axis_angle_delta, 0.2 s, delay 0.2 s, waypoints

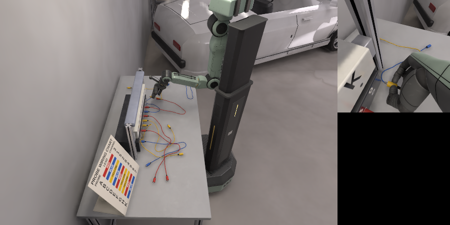R 354 335 902, 3 52 -85, 73 -59 -34, 0, tips 22 41 129, 25 66 132, 8 55 76, -14 52 67. Base. Camera -769 1047 1977, 58 -45 -68, -62 -78 -1

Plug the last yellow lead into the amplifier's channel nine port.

position: -1.4 2.9 -3.7; rotation: 0.68 -0.46 -0.57 3.1; gripper: 0.0; thumb: 0.3 2.0 -1.1; index: 0.3 -1.9 -1.3; middle: 0.0 0.0 -0.1; ring: 0.0 -0.1 0.0
base: 0.0 0.0 0.0
